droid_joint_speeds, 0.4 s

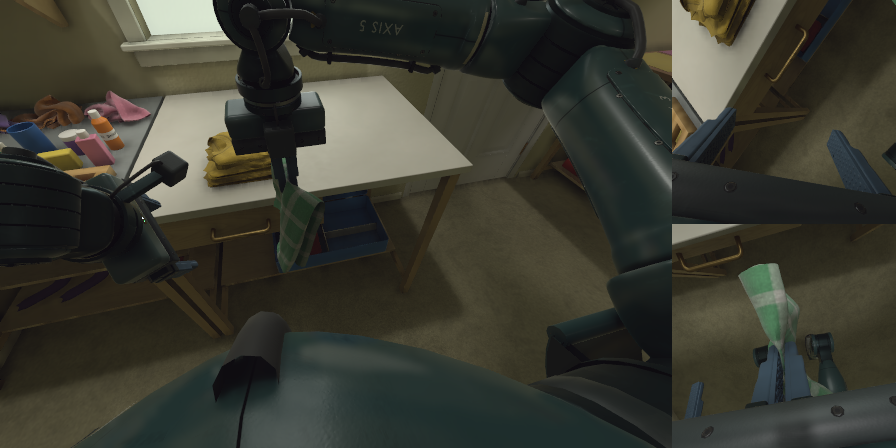R joints 103 19 -86 98 -79 96 80, 420 -21 974, 5 0 -100, 0 -100 0, 5. L joints 121 49 -115 142 65 -76 29, 394 163 930, 58 0 -82, -76 -37 -54, 96. Torso joints 299. Base. Head -14 48. Camera 105 -19 1224, 64 -16 -75, -24 -97 0

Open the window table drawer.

[-0.03, 0.21, -0.01, 0.06, -0.01, 0.02, -0.17, 0.98, -0.32, -0.23, -0.33, -0.15, -0.76, 0.12, -0.06, 0.25, 0.000, 0.000, 0.000, 0.000, 0.00, 0.00]
